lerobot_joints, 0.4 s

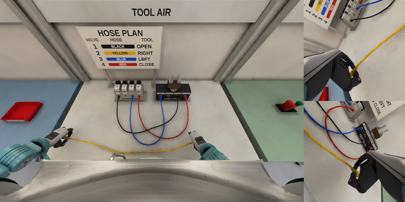R joints -33 33 -25 138 -22 -65 29, 236 -231 51, 6 -24 -97, 98 21 0, 1, tips 17 35 105, 20 58 107, 7 44 62. L joints -58 54 22 120 25 -28 14, 255 465 54, 6 24 -97, -97 23 0, 2, tips 18 -35 106, 19 -58 107, 6 -44 63. Torso joints 409. Base. Head 0 55. Camera 109 0 634, 57 0 -82, 0 -100 0
{"right_j1.pos": -32.9, "right_j2.pos": 33.1, "right_j3.pos": -24.8, "right_j4.pos": 138.2, "right_j5.pos": -21.8, "right_j6.pos": -64.9, "right_j7.pos": 29.5, "right_grip.pos": 1, "right_thumb_x.pos": 17.2, "right_thumb_y.pos": 34.9, "right_thumb_z.pos": 105.5, "right_index_x.pos": 19.8, "right_index_y.pos": 57.9, "right_index_z.pos": 106.9, "right_middle_x.pos": 6.7, "right_middle_y.pos": 44.3, "right_middle_z.pos": 62.5, "left_j1.pos": -58.4, "left_j2.pos": 53.6, "left_j3.pos": 22.4, "left_j4.pos": 120.0, "left_j5.pos": 24.6, "left_j6.pos": -28.2, "left_j7.pos": 14.0, "left_grip.pos": 2, "left_thumb_x.pos": 18.3, "left_thumb_y.pos": -34.8, "left_thumb_z.pos": 105.9, "left_index_x.pos": 18.7, "left_index_y.pos": -58.1, "left_index_z.pos": 107.1, "left_middle_x.pos": 6.2, "left_middle_y.pos": -44.5, "left_middle_z.pos": 62.5, "t1.pos": 409.4, "forward.pos": 0.0, "left.pos": 0.0, "turn_left.pos": 0.0, "pan.pos": 0.0, "tilt.pos": 55.5}

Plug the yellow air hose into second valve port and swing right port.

{"right_j1.pos": -17.9, "right_j2.pos": 43.8, "right_j3.pos": -25.1, "right_j4.pos": 138.0, "right_j5.pos": 1.6, "right_j6.pos": -62.6, "right_j7.pos": 18.1, "right_grip.pos": 0, "right_thumb_x.pos": 18.6, "right_thumb_y.pos": 40.6, "right_thumb_z.pos": 102.9, "right_index_x.pos": 19.6, "right_index_y.pos": 51.3, "right_index_z.pos": 102.9, "right_middle_x.pos": 6.7, "right_middle_y.pos": 44.7, "right_middle_z.pos": 62.0, "left_j1.pos": -54.4, "left_j2.pos": 72.5, "left_j3.pos": 20.0, "left_j4.pos": 118.1, "left_j5.pos": 42.9, "left_j6.pos": -23.1, "left_j7.pos": 3.9, "left_grip.pos": 0, "left_thumb_x.pos": 19.5, "left_thumb_y.pos": -41.0, "left_thumb_z.pos": 103.1, "left_index_x.pos": 19.8, "left_index_y.pos": -51.7, "left_index_z.pos": 103.9, "left_middle_x.pos": 6.2, "left_middle_y.pos": -44.5, "left_middle_z.pos": 62.3, "t1.pos": 409.2, "forward.pos": 0.1, "left.pos": 0.0, "turn_left.pos": 0.0, "pan.pos": 0.0, "tilt.pos": 55.5}
